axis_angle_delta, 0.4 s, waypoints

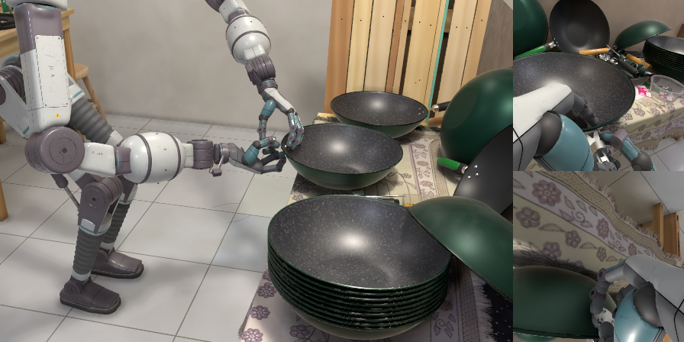R 657 38 634, 84 23 50, 33 50 -80, 0, tips 14 46 134, 37 69 135, 9 55 92. L 622 63 648, -14 -62 -77, -98 18 3, 70, tips 27 -30 153, 27 -117 154, 3 -123 154. Base. Camera 923 -1478 1347, -20 87 -46, 97 23 2

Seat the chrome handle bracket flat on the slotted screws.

right position: 0.0 0.1 0.0; rotation: 0.22 0.29 0.93 0.1; thumb: 0.5 0.7 -0.1; index: -0.4 -0.6 -0.1; middle: 0.0 0.0 0.1
left position: 0.0 -0.1 0.0; rotation: -0.62 0.33 -0.71 0.1; gripper: 5.1; thumb: 0.0 -0.3 -0.1; index: 0.7 0.8 0.3; middle: 0.9 0.7 0.2
base: 0.1 0.0 0.0
